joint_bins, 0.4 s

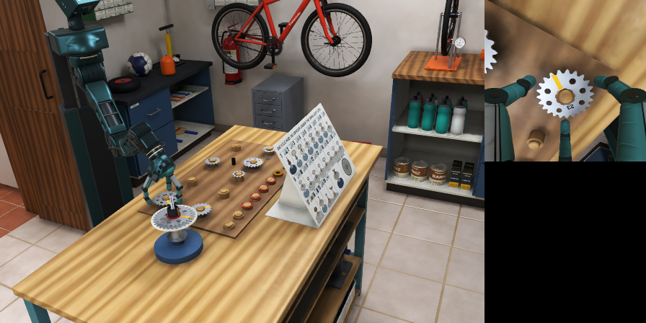R joints -2 42 83 15 -88 161, 631 49 44, 0 0 -100, -90 -43 0, 104, tips 0 -61 153, 52 30 153, -52 30 153. Torso joints 590. Base. Camera 1975 -408 849, -77 45 -45, 53 85 -7

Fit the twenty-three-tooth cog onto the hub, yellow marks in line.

128 127 127 128 130 127 174 128 132 128 126 127 128 130 127 128 128 128 128 128
